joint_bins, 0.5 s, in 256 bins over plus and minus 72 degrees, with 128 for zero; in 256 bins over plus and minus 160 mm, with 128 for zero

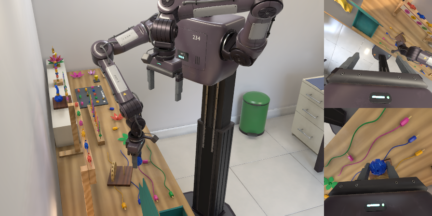R joints 77 19 -120 92 -56 -14 43, 392 -73 104, 1 0 -100, 87 49 1, 47. L joints 149 27 -127 104 -75 48 156, 452 147 560, 0 0 -100, 0 -100 0, 110. Torso joints 923. Base. Camera 1202 837 1083, -63 -59 -50, -68 73 0

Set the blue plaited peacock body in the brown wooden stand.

135 138 120 126 136 136 96 95 128 128 128 128 128 128 128 255 129 128 128 128
